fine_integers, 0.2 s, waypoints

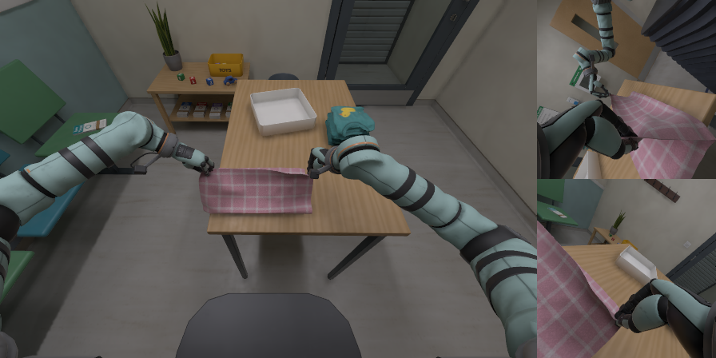R 487 -123 945, 4 17 -99, 99 13 6, 0, tips 11 33 105, 17 37 103, 3 39 106. L 487 180 939, 17 -21 -96, 19 97 -18, 0, tips 10 -30 104, 16 -37 103, 2 -37 105. Base. Head 0 48. Camera 116 1 1401, 60 0 -80, 0 -100 0
48723,-12261,94485,-20080,-22989,-2329,0,1123,3333,10484,1744,3652,10334,289,3923,10578,48731,18021,93930,2577,29225,-2944,0,1025,-3046,10401,1632,-3667,10348,237,-3741,10520,0,0,0,14,8362

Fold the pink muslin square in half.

50629,-12280,92875,-20226,-22692,-2302,0,1807,6949,8385,1457,1714,9195,504,2659,9768,50610,18018,92272,2552,29181,-2908,0,1385,-4586,9860,1639,-2760,9908,380,-3235,10218,-22,85,1,22,8362
